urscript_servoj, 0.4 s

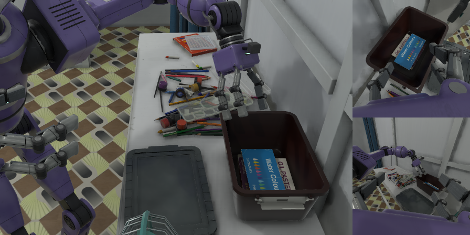R joints 66 48 13 114 -56 77 -19, 493 -68 365, -7 100 -7, 98 6 -17, 128. L joints -14 100 49 107 -79 52 16, 596 400 176, 57 -24 -78, -14 -97 19, 101. Torso joints 368. Camera 960 -269 693, -55 59 -59, 73 68 0
servoj([1.1472, 0.8298, 0.2325, 1.9924, -0.9826, 1.3405, -0.3331]) # right
rq_move(0) # right
servoj([-0.2486, 1.7428, 0.8585, 1.8753, -1.3737, 0.9091, 0.2865]) # left
rq_move(54) # left
set_torso([0.368])

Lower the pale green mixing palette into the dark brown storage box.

servoj([1.1451, 0.8292, 0.2320, 1.9920, -0.9837, 1.3410, -0.3348]) # right
servoj([-0.3205, 1.5917, 1.0093, 2.0851, -1.6932, 1.0729, 0.7527]) # left
